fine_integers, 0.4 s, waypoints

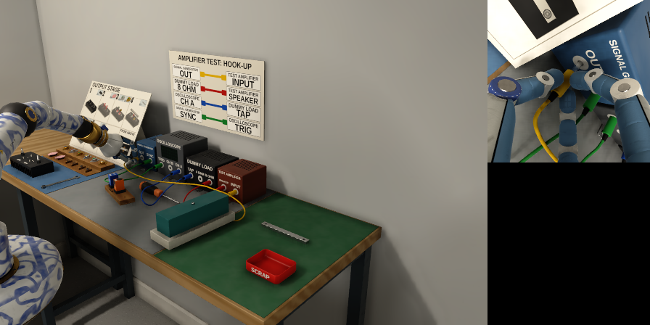R 612 568 53, 74 20 -64, 53 -76 38, 11, tips 0 -15 146, 9 5 145, -14 7 146. Base. Camera 82 -1009 631, 51 79 -35, 84 -55 -1
61150,56769,5268,25466,10386,12771,1108,0,-1464,14597,893,493,14453,-1422,685,14620,0,0,0

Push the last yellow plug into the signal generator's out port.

61214,56634,4216,25265,10442,13113,1142,0,-1562,14596,923,502,14468,-1523,687,14622,40,-22,-2
